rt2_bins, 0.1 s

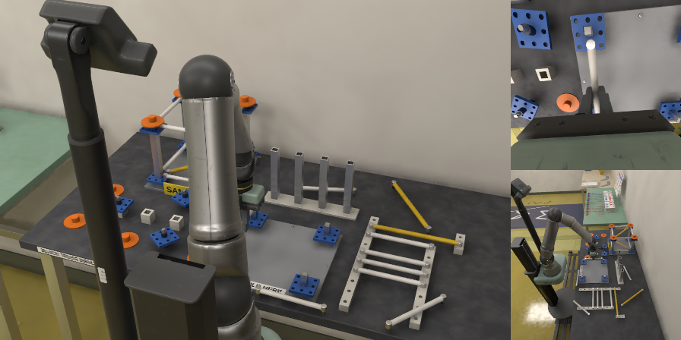R 418 117 78, 1 0 -100, 1 -100 0, 11. Base. Camera -717 -370 1032, 78 31 -54, 35 -93 -2

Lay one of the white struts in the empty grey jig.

0 128 128 123 128 128 128 255 128 128 128
